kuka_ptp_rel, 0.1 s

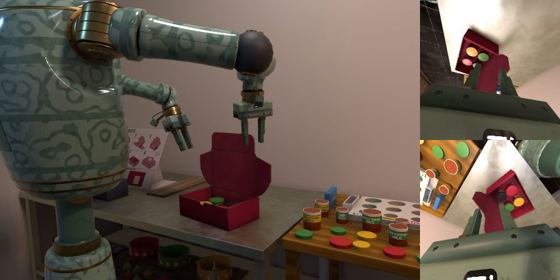R joints 77 43 -83 94 107 -95 9, 492 -206 1135, 10 10 -99, -94 34 -6, 40. L joints 78 40 -99 105 91 -63 17, 447 104 1090, 17 -35 -92, 92 40 2, 40. Torso joints 537. Base. Camera -266 -975 1273, 60 79 -12, 79 -61 -4

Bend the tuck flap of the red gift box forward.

R: PTP_REL {A1 0.33, A2 -3.47, A3 -0.01, A4 -5.37, A5 1.43, A6 -2.63, A7 -7.35}
L: PTP_REL {A1 -0.52, A2 -2.23, A3 1.26, A4 -6.43, A5 5.72, A6 -1.89, A7 -10.02}
